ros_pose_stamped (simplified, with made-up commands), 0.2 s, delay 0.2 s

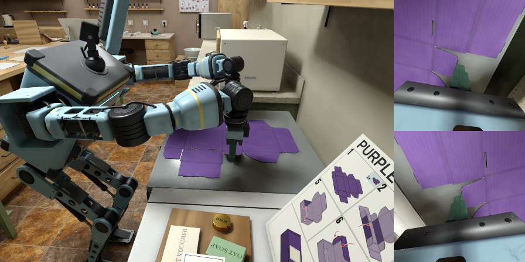R 681 -151 38, 0 4 -100, -7 100 4, 0. L 655 210 37, 0 -4 -100, -8 100 -4, 0. Base. Camera 683 -837 491, -15 87 -48, 98 17 0
right_pose: {position: {x: 0.6808, y: -0.1514, z: 0.0377}, orientation: {x: 0.034, y: -0.999, z: -0.021, w: 0.001}}
right_gripper: {position: 0.0000}
left_pose: {position: {x: 0.6552, y: 0.2100, z: 0.0372}, orientation: {x: -0.040, y: 0.999, z: -0.019, w: 0.001}}
left_gripper: {position: 0.0000}
base: {forward: 0.0000, left: 0.0000, turn_left: 0.000}

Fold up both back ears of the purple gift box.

right_pose: {position: {x: 0.6810, y: -0.1586, z: 0.0293}, orientation: {x: 0.035, y: -0.999, z: -0.019, w: 0.001}}
left_pose: {position: {x: 0.6547, y: 0.2187, z: 0.0292}, orientation: {x: -0.038, y: 0.999, z: -0.018, w: 0.001}}
base: {forward: 0.0000, left: -0.0001, turn_left: 0.000}
